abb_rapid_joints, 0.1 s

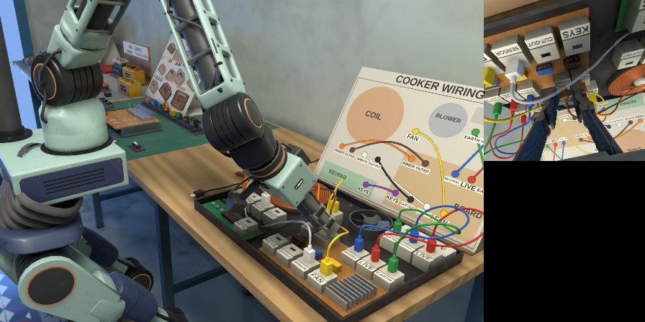R joints 69 37 -11 108 71 49 -132, 313 -470 864, 65 -4 -76, 3 100 -2, 25. Torso joints 304. Base. Camera -195 -942 1257, 53 76 -38, 82 -58 0
MoveAbsJ [68.7,37.4,-11.1,108.5,71.1,48.6,-132.3], vmax, fine, tool0;
g_MoveTo 24.8;
Set_torso [303.5];
Set_base [0.0,0.0,0.0];

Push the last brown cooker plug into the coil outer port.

MoveAbsJ [69.5,34.6,-12.6,109.2,68.4,50.8,-130.7], vmax, fine, tool0;
Set_base [-0.1,0.2,0.0];
